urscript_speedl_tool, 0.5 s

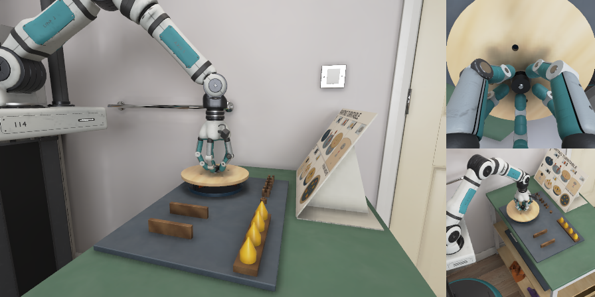R -25 205 756, 0 100 0, -81 0 58, 36, tips 0 -26 147, 24 -9 147, 15 21 146, -15 21 147, -25 -8 147. Base. Camera 288, 0 19 98, 100 0 0

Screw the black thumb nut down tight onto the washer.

speedl(in_tool([0.000, -0.002, -0.001, 0.00, -0.01, -0.02]), a=5)
rq_move(211)
set_thumb([0.000, 0.010, 0.001])
set_index([-0.012, 0.005, 0.001])
set_middle([-0.006, -0.008, 0.000])
set_ring([0.005, -0.009, 0.000])
set_little([0.012, 0.004, 0.000])
set_base([0.000, 0.000, 0.000])
